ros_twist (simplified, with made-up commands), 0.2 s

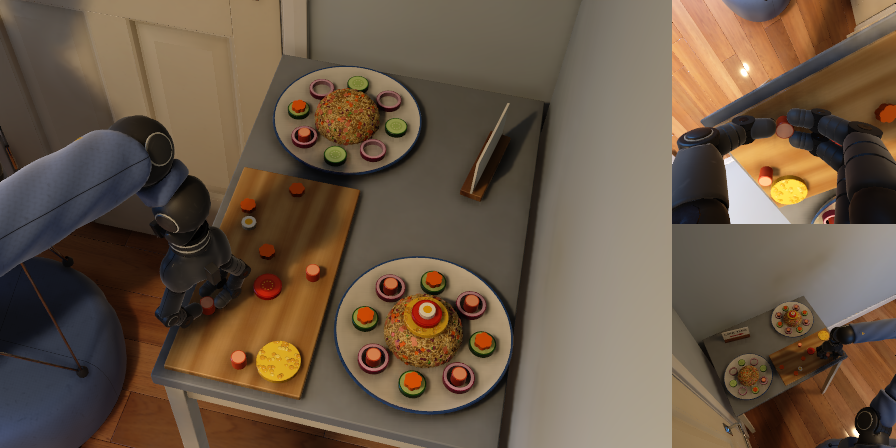R 308 -600 33, 2 0 -100, 99 17 2, 13, tips 0 -21 158, 15 13 159, -15 17 160. Base. Camera 54 -1270 1181, 36 48 -80, 81 -58 2

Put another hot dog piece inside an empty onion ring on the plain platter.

twist: {linear: {x: 0.129, y: 0.042, z: 0.082}, angular: {x: 0.00, y: 0.00, z: 0.00}}
gripper: {position: 0.011}
thumb: {thumb_x: 0.000, thumb_y: 0.000, thumb_z: 0.000}
index: {index_x: 0.000, index_y: 0.000, index_z: 0.000}
middle: {middle_x: 0.000, middle_y: 0.000, middle_z: 0.000}
cmd_vel: {linear: {x: 0.000, y: 0.000}, angular: {z: 0.00}}
